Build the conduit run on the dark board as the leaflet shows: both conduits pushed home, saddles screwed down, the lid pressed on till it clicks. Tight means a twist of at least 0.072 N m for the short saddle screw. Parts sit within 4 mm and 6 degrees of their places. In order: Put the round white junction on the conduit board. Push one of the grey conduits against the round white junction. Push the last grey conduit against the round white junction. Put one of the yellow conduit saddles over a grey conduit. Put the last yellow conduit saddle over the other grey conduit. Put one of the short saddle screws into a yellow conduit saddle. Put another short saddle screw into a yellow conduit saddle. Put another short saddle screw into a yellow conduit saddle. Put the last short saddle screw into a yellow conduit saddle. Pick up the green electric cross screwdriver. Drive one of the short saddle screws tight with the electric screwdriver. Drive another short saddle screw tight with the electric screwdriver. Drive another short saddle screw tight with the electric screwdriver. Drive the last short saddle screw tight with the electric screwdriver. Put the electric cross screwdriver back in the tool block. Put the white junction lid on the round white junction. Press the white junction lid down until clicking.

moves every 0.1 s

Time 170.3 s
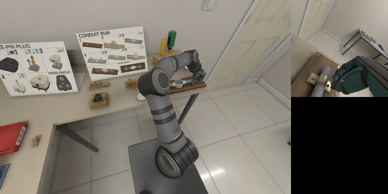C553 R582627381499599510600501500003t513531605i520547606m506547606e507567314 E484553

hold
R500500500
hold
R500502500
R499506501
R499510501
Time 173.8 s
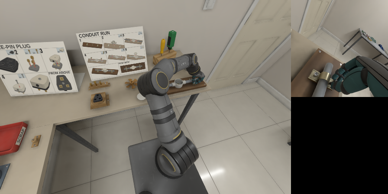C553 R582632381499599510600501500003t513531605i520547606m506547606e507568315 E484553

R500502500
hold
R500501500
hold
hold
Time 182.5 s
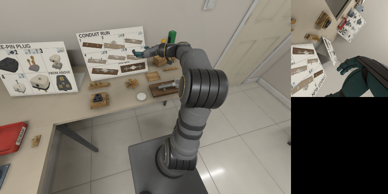C553 R493579387442518579419500441058t512504604i520575605m506575605e532548291 E484553

hold
hold
hold
B500498500
B501492500
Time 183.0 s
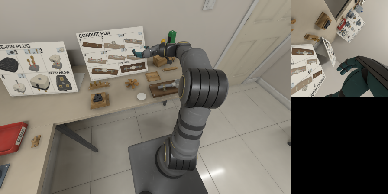C553 R493579387441518579420500440058t512504604i520575605m506575605e532548292 E484553

B502483500
B504473500
B505464500
B506456500
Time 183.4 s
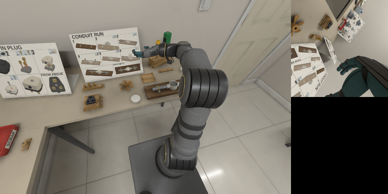C553 R497575393442518579419500441058t512504604i520575605m506575605e534544297 E484553

B507449500
B508442500
B508436501
B509432501
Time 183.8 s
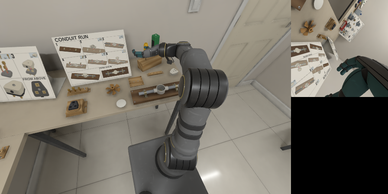C553 R502581394442518580419500441058t512504604i520575605m506575605e537549296 E484553

B509429500
B510428500
B510427500
B510428501
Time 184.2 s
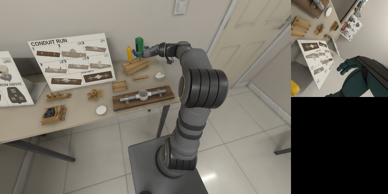C552 R499577388442518580419500441058t512504604i520575605m506575605e534546290 E484553

B509430501
B509433500
B508437500
B508443500
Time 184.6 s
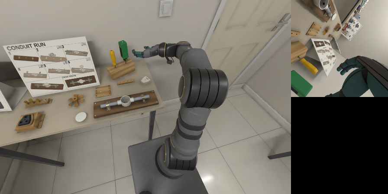C553 R496581393441518579420500440058t512504604i520575605m506575605e532550296 E484553

B507450500
B506457500
B504465500
B503474500
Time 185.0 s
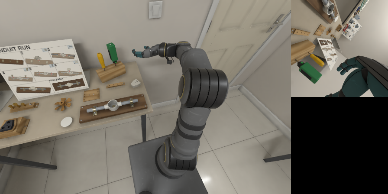C553 R495584385442518579419500441058t512504604i520575605m506575605e532553288 E484553

B502484500
hold
hold
hold
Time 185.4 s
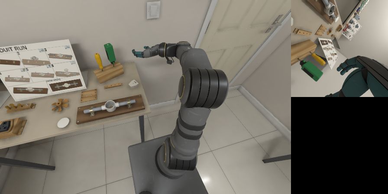C553 R494581388442518580419500441058t512504604i520575605m506575605e532550292 E484553

R483509504 B500500500
R467519509
R452527512
R448529513
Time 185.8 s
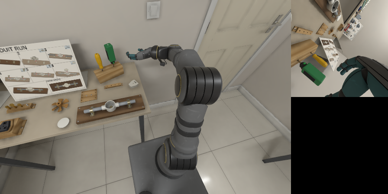C553 R483587391442517579419500441058t512504604i520575605m506575605e531551294 E484553

R447529512
R447529512
R447529513
R447529513
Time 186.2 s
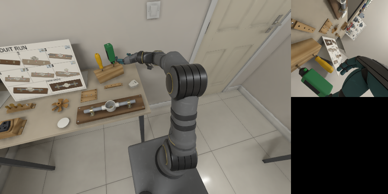C553 R466597395442518579419500441058t512504604i520575605m506575605e527555302 E484553

R447529513501500500500
R450527512
R465520508
R481510504500500500500
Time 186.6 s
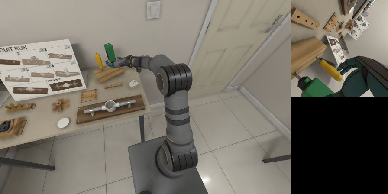C553 R451605398442517579419500441058t512504604i520575605m506575605e522560309 E484553

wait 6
R501499501
hold
hold
hold
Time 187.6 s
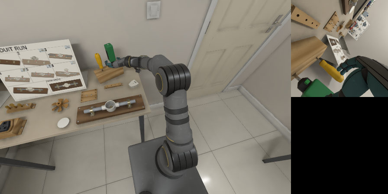C553 R450605399442517579419500441058t512504604i520575605m506575605e521561310 E484553

R501501510
R500502519500501500500
R499504525
R497504526
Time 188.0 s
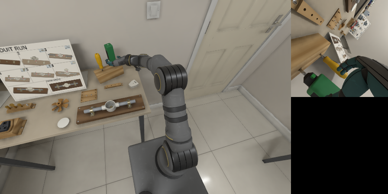C553 R450606404442518580419500441058t512504604i520575605m506575605e520564313 E484553

R494504523
R491504521
R489504519
R488503517
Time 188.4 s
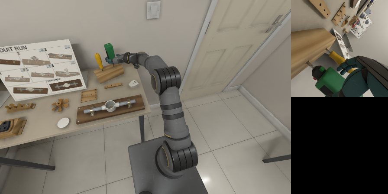C553 R447607411442518580419500441058t512504604i520575605m506575605e518570319 E484553

R492502512
hold
hold
R500499500
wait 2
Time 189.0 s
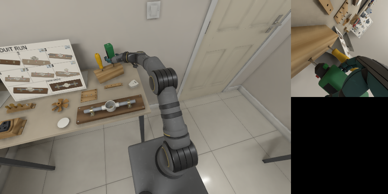C553 R445608413442517580419500441058t512504604i520575605m506575605e517574321 E484553

hold
Rt500503500i500496500m500497500
Rt500509500i500491500m500492500
Rt500513500i500487500m500488500
Rt500512500i500489500m500488500
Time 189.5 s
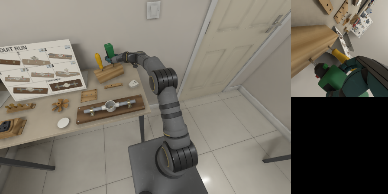C553 R445608413442517580419500441040t512513604i520565605m506566605e517574321 E484553

Rt500503500i500499500m500499500
Rt501510498i499496499m499498499
Rt502520496i499492499m499494498
Rt502522495i499489498m499491497
R501498500t502523494i499486498m500488497
R501492500t502523494i499485497m500487497
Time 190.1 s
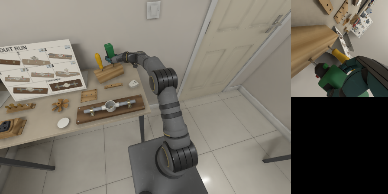C553 R445608413442517580419500441037t513516604i520565605m505565605e517574321 E484553

R501484500
R500469500
R500457500
R501448500
